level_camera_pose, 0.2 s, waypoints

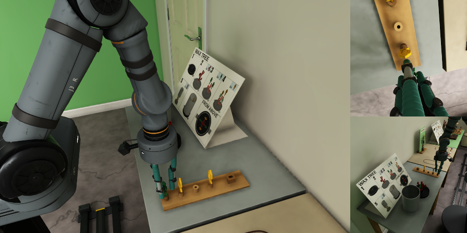R -72 548 470, 0 100 -1, 71 0 -70, 33. Base. Camera 1389, -4 54 84, 100 7 0
R482637367500600499571500430033 B500500500

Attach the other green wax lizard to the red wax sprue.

R482638367500600500571500430033
